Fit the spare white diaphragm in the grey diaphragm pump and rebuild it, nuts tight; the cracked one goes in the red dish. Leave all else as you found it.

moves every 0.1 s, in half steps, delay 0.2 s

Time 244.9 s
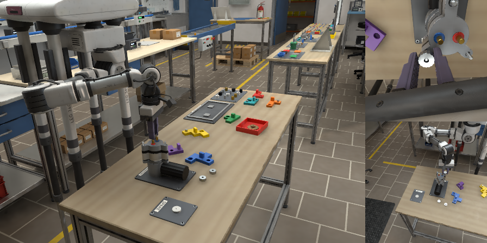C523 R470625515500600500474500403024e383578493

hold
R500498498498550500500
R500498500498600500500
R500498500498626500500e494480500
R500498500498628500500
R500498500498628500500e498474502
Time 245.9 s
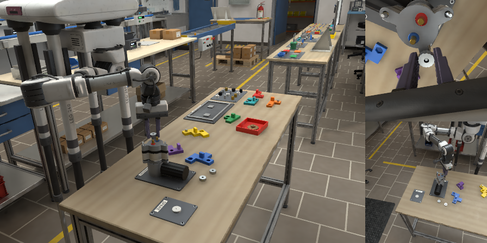C523 R470625515499600500400499492024e382573494

R504500500500628500500e502470502
R504500500500628498500
R504500498500628498500
R504500498498630498500e502474504
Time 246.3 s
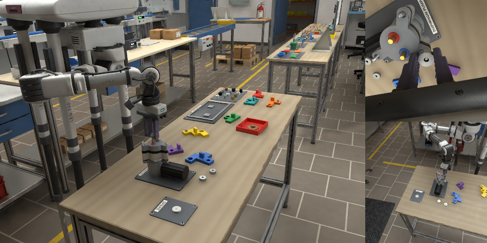C523 R470625515500600500431500573023e382569494

R504500498498630498500
R504500498498628498500e498472504
R504500498498628498500
R504500498498628498500e502468506
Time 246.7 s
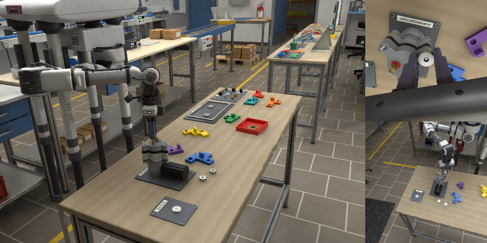C523 R470625515500600500514500599023e382564495

R504500498498628498500
R504500498498628498500e504464508
R504500498498628500500
R504500498498628500500
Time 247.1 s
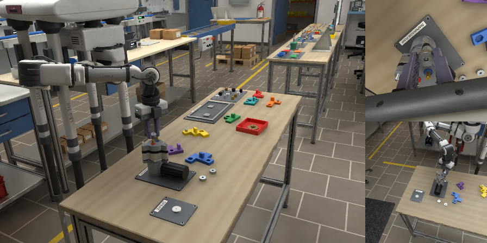C523 R470625515500600500586500551023e382558496

R504500498498630498500e504468508
R504498498498630498500
R502498498498620498510e506458514
R502498498498578500508
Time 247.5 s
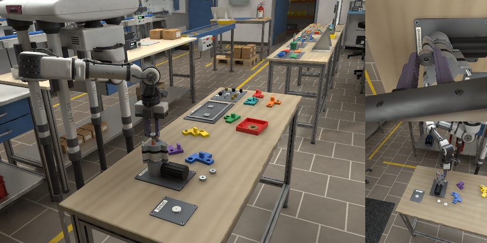C523 R470625515500600500593501464023e382552497

R502498498498532500500
hold
R502500498
hold
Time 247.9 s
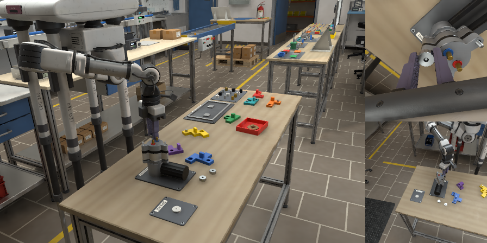C523 R470625515500600500558500419030e383546499

R500500500500492500500
R500500500500452500500
R500500500502408500500
R500500500502384500500e494536490
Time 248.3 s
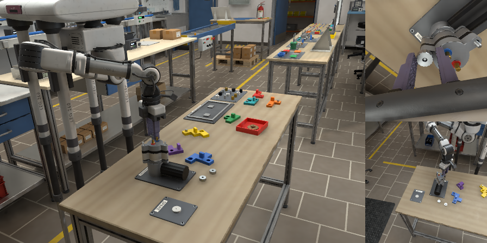C523 R470625515500600500560500420031e383546499

R500500500502380500500
R500500500500378500500e498526494
R500502500500378500500
R500500500500378500500
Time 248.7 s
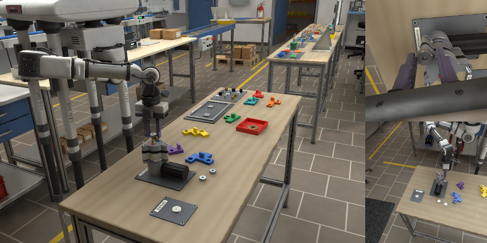C523 R470625515500600500598500479031e382553497

R500500500500378502500e500530492
R500500500500378502500
R500500500500378502500e500524494
R500500500502378500500
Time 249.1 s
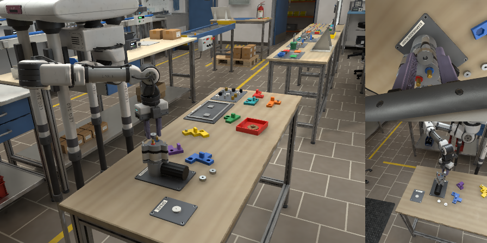C523 R470625515500600500580500560031e382559496

R500500500502378500500e500520498
R500500500500378500500
R500500500500378500500
R500502502500378502500e504526494
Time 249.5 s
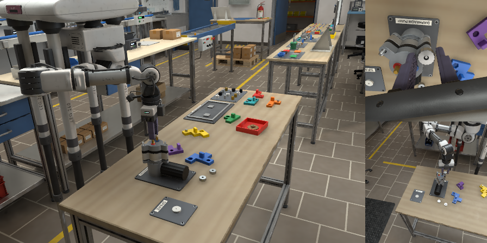C523 R470625515500600500507500600031e381565495

R500502500500378502500e506514496
R500500500500378500500
R500500500502378500500
R500500500502378502500e502524496
